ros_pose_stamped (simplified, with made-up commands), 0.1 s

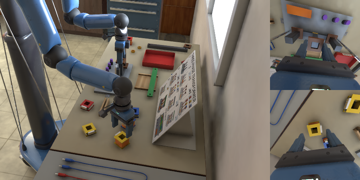R 489 -356 869, 0 0 -100, -83 56 0, 74. L 378 121 921, 0 0 -100, -1 100 0, 49. Base. Camera 648 -1117 1672, -12 79 -61, 98 17 4
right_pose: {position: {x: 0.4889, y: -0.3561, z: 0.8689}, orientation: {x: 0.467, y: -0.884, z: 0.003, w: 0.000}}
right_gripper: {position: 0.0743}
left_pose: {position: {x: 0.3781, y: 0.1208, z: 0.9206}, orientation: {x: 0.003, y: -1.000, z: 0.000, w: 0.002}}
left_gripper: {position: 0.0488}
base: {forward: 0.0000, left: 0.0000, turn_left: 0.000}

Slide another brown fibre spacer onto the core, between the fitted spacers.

right_pose: {position: {x: 0.4890, y: -0.3561, z: 0.8689}, orientation: {x: 0.467, y: -0.884, z: 0.003, w: 0.000}}
left_pose: {position: {x: 0.3775, y: 0.1214, z: 0.9143}, orientation: {x: 0.003, y: -1.000, z: 0.000, w: 0.002}}
left_gripper: {position: 0.0388}
